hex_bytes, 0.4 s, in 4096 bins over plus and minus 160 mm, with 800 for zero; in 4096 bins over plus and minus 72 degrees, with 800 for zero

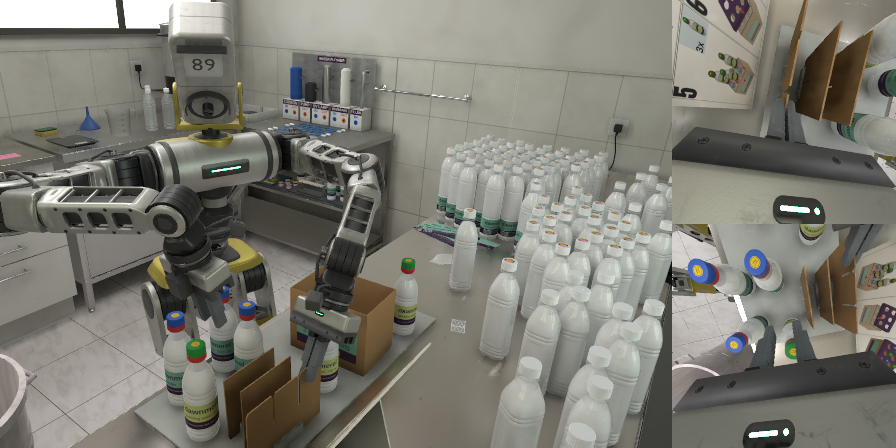R -191 463 709, 15 97 21, 80 0 -60, 24. L -31 566 697, -28 88 -38, -80 0 60, 2. Base. Camera 687, 1 38 92, 100 -3 0

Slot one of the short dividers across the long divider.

800800800800800800C708548027638057FF7F5FF4800800800
